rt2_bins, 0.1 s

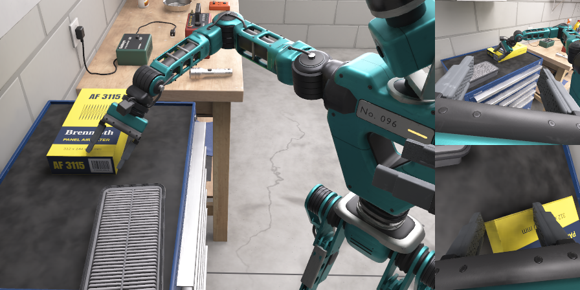R 458 -509 58, 69 -2 -72, 52 -69 51, 71. L 336 108 332, 9 -99 -7, -99 -7 -15, 94. Camera 823 258 698, -55 -57 -60, -72 69 0

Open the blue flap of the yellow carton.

0 128 128 125 120 122 128 62 128 128 128 128 128 128 0
